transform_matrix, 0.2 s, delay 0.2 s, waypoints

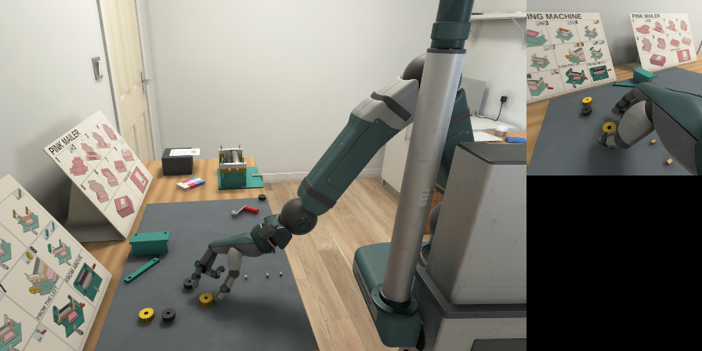R -35 550 42, -56 43 -71, 59 80 2, 29, tips 15 17 124, 15 78 125, 7 44 74. Base. Camera -587 460 527, 92 -3 -39, -3 -100 1
matrix: -0.579 0.594 -0.558 -0.035 0.409 0.804 0.431 0.550 0.705 0.021 -0.709 0.042; gripper: 0.029; thumb: 0.015 0.017 0.124; index: 0.015 0.078 0.125; middle: 0.007 0.044 0.074
base: 0.000 0.000 0.000

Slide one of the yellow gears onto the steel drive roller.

matrix: -0.578 0.595 -0.559 -0.037 0.408 0.804 0.434 0.552 0.707 0.023 -0.707 0.027; thumb: 0.015 0.016 0.124
